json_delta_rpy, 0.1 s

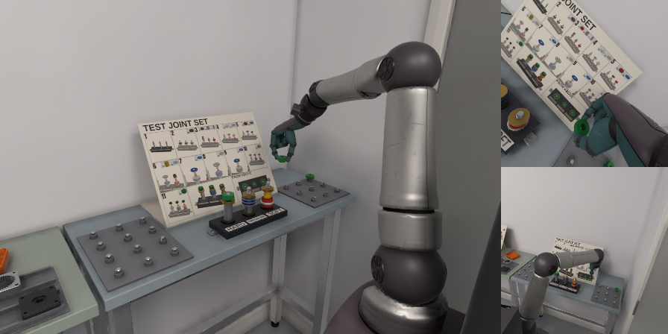R 524 -276 135, 0 0 -100, 100 5 0, 15, tips 15 26 124, 16 66 125, 7 45 62, -10 43 56, -22 41 51. Base. Camera -28 547 428, 61 -73 -32, -76 -64 3

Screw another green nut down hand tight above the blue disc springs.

{"arm": {"position": {"x": -2.8, "y": 24.1, "z": 0.3}, "rotation": {"roll": 0.5, "pitch": 0.3, "yaw": 1.9}, "grip": 0.00}}
